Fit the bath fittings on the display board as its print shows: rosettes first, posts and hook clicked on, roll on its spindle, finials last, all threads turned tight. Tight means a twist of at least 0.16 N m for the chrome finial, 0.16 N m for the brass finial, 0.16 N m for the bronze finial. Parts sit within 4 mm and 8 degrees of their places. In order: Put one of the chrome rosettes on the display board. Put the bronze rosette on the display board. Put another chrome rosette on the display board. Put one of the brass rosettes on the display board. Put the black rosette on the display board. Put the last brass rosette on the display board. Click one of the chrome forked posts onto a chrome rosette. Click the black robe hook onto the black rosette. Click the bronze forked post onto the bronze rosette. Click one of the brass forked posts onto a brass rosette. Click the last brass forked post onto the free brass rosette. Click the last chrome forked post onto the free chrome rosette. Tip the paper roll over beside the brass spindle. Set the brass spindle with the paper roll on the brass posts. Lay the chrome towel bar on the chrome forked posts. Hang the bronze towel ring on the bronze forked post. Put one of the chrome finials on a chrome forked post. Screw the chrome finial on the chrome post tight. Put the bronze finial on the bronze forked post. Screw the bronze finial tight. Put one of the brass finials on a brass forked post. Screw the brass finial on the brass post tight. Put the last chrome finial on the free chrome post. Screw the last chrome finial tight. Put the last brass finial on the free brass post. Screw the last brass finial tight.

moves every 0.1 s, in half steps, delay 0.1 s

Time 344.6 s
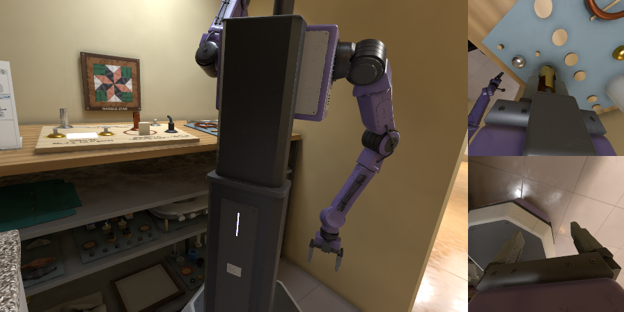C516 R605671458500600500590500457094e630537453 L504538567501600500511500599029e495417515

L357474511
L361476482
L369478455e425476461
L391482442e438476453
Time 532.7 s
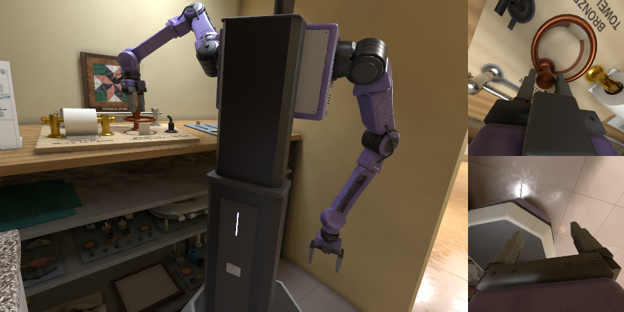C516 R605672457500600500590500456094e629537452 L397536520514599493453500412042e458435534

L493504503508486517500
L493504503510488518500
L494504501508490515500
hold
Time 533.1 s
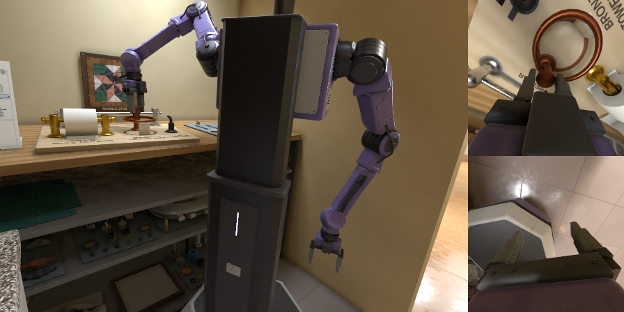C516 R605672457500600500590500456094e629537452 L396536520505600497459500409042e461433534

hold
L500502500500498500460
L502502500500500500460
L500502500500500500460
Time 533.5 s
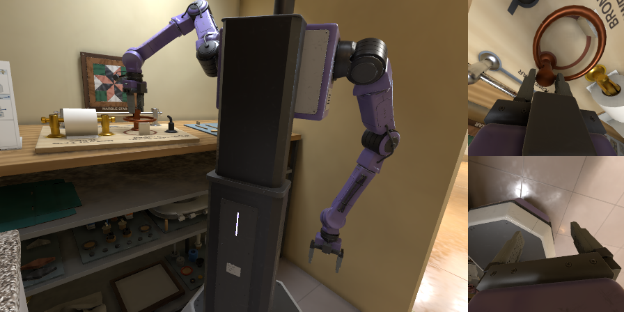C516 R605672457500600500590500456094e629537452 L396536520501600500462500408040e462432534

hold
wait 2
L500506500
L500508500500508500500
L500508500500546500500
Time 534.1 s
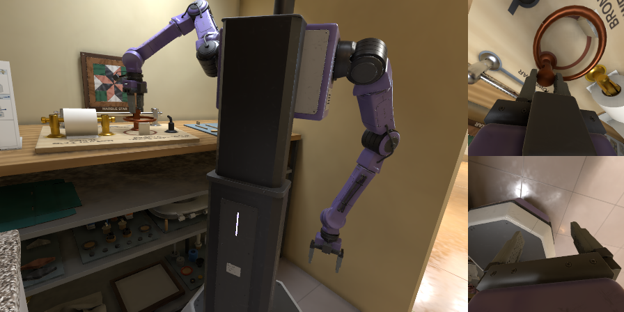C516 R605672457500600500590500456094e629537452 L396536520501600500462500408037e462432534

L500508500500590500500
L500508500500624500500
L500508500502642498500e486480474
L500508500502648498500
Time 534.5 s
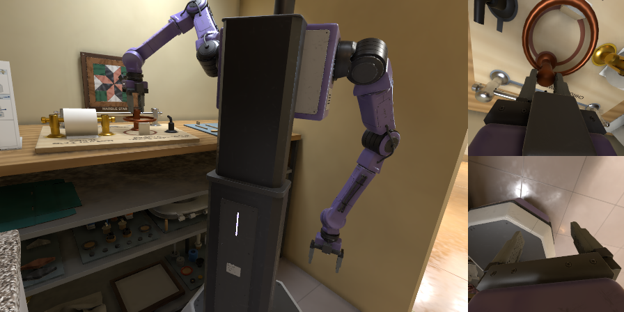C516 R605672457500600500590500456094e629537452 L396536520501600499419500442037e460430531

L502508500502650498500
L502508500502650498500
L502508500502650498500
L502508500502650498500e484484471
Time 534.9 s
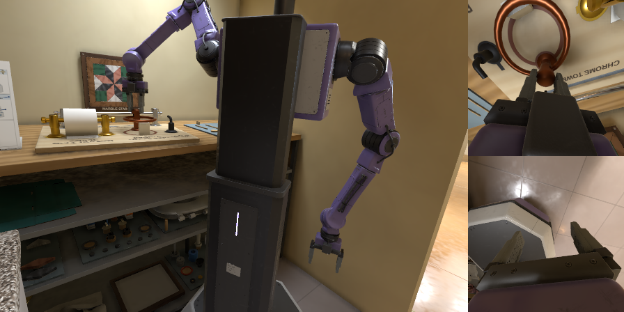C516 R605672457500600500590500456094e629537452 L396536520500600499400500509037e459427527

L502508500502650498500e490492484
L502508500500650498500e495498495
L502508500500650498500e496500499
L502508500500650498500e499502504
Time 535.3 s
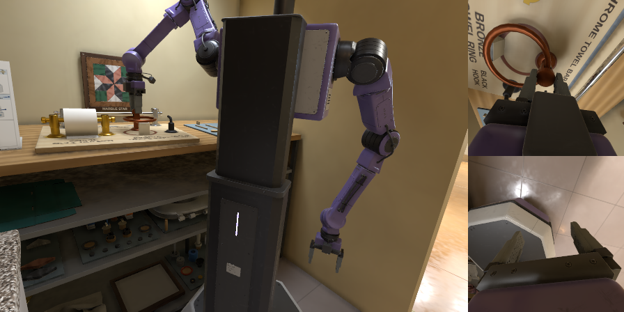C516 R605672458500600500590500456094e629537452 L396536520500600500446500584037e457425523

L502508498500650498500e498500500
L504508499500650498500e498500498
L504506499500652498500e498502500
L504506499502652498500e499502504
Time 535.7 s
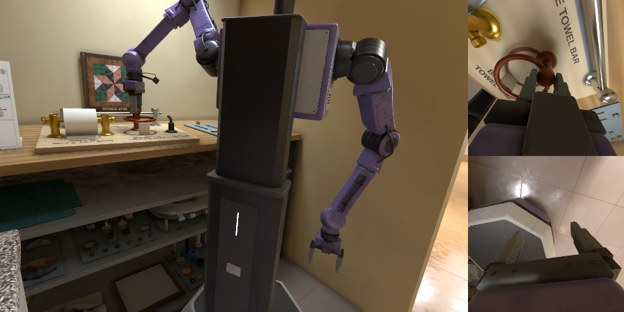C516 R605672457500600500590500456094e629537452 L396537521500600500514500599037e457425523

L504506499502652498500e496500499
L504506499502650498500e496500497
L502506498500650498500e496500497
L502506498500650498500e496502497
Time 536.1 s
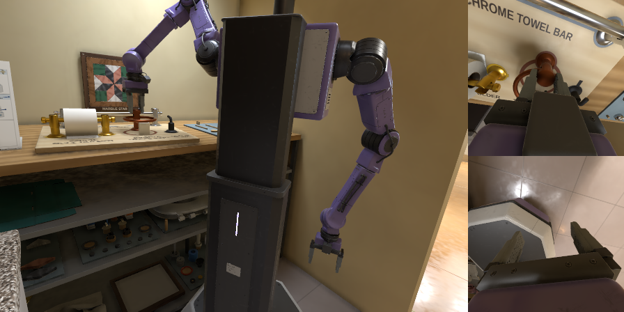C516 R605672457500600500590500456094e629537452 L396537521500600500587500549037e457425524

L502506498500650498500e496502497
L502506498500650498500e496500497
L502506498501650496500e496500497
L502506498501650496500e496500497
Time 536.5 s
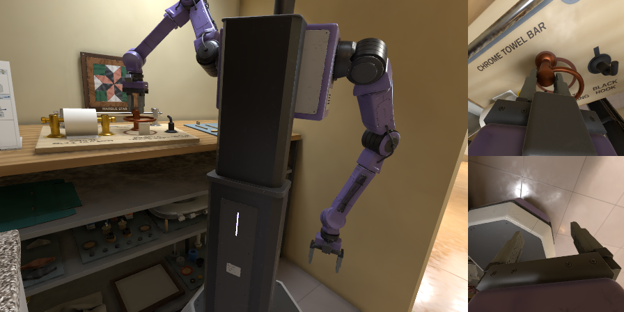C516 R605672457500600500590500456094e629537452 L396537521500600500595500470037e457425523

L502506498501650496500e490494486
L502506498502650498500
L500506498502644498500e479482461
L500504498500606498500
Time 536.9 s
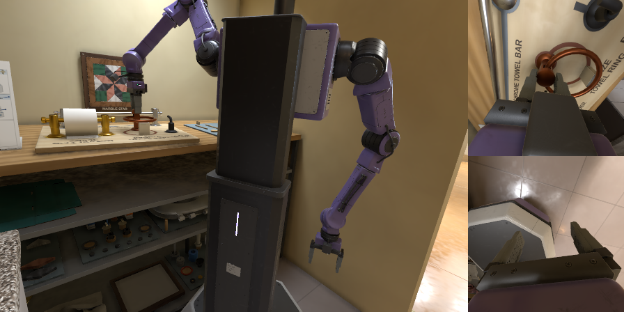C516 R605672458500600500590500456094e629537452 L396537521500600500553500415037e456424521

L500502498500554498510
L500502498500478500503
L500502498500416500500
L500500498498376500500
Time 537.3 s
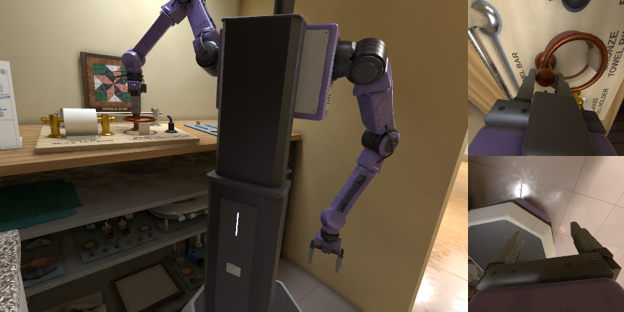C516 R605672457500600500590500456094e629537452 L396537520501600500530499405040e454422518

L500500500498358500500e523524550
L498502500498350500500
L498502498498348500500
L500502500498348500500e520528543
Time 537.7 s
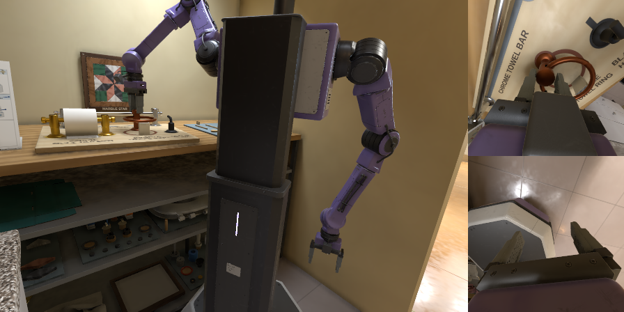C516 R605672458500600500590500456094e629537452 L396537520501600500592499461040e458426526

L500502500498350500500
L500502500498350500500
L500502500498350500500e515526533
L500502500498348500500
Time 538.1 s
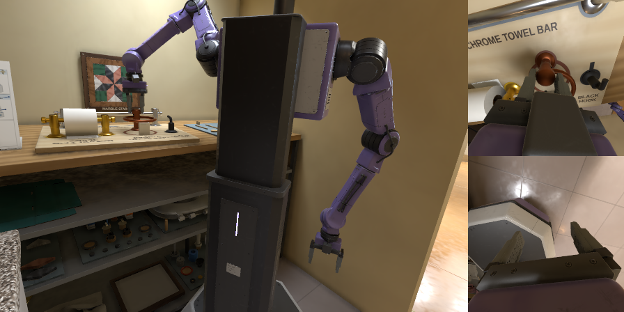C516 R605672458500600500590500456094e629537452 L396537520501600500595499532040e460429531

L500502500498348500500
L500502500498348500500e513524524
L500502500498348500500
L500502500498348500500
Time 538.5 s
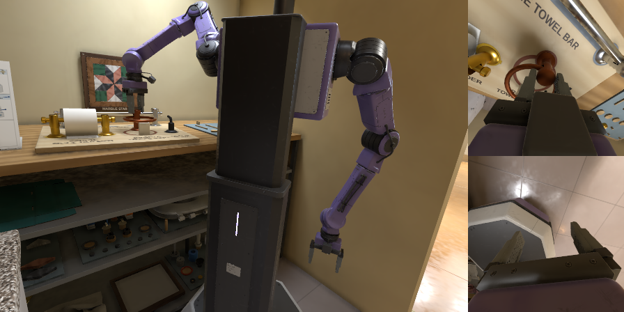C516 R605672457500600500590500456094e629537452 L396537520501600500540500592040e462433535

L500502500498350500500e510518518
L500502500498350500500
L500502498498350500500
L500502500498348502500e508516515
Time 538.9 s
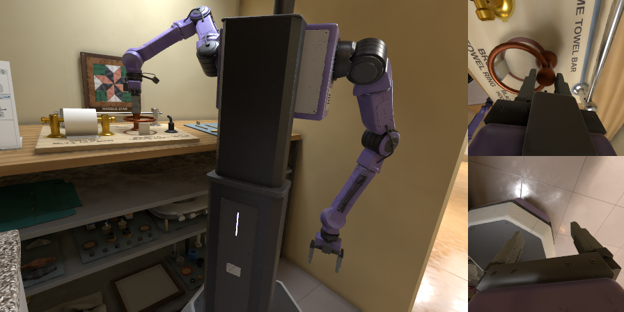C516 R605672457500600500590500456094e629537452 L396537520501600500460501592040e463436538

L500502500498348502500
L500502500498348500500e508516513
L500502500498348500500
L500502498498348500500
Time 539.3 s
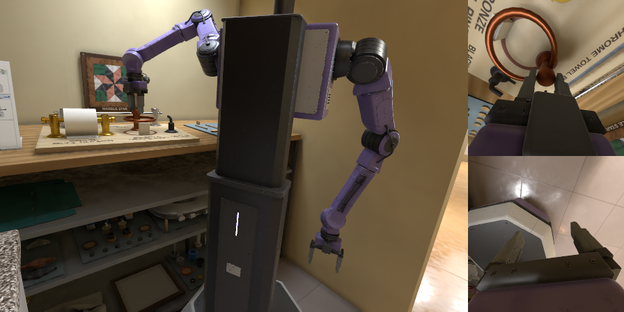C516 R605672457500600500590500456094e629537452 L396537520501600500405501532040e464439540

L500502500498348502500e507512509
L500502500498350502500
L500502500498350502500e506512511
L500502500498350500500
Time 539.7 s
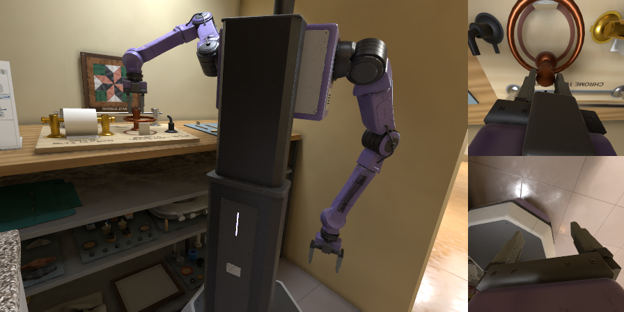C516 R605672458500600500590500456094e629537452 L396537520501600499418501443040e465441542

L500502500498356500500e503510507
L500504500500394500500
L500502500500438500500
hold
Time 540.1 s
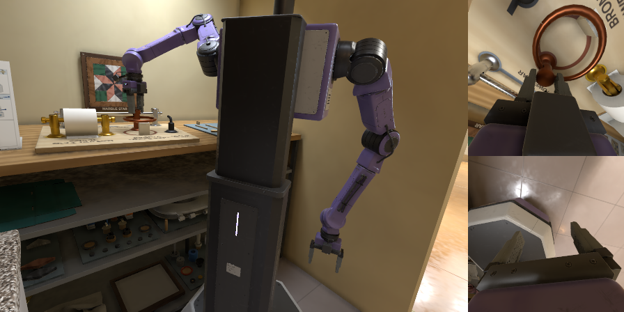C516 R605672457500600500590500456094e629537452 L396537520501600500468500405040e466442542

hold
hold
hold
L500504500
L500506498500508500460
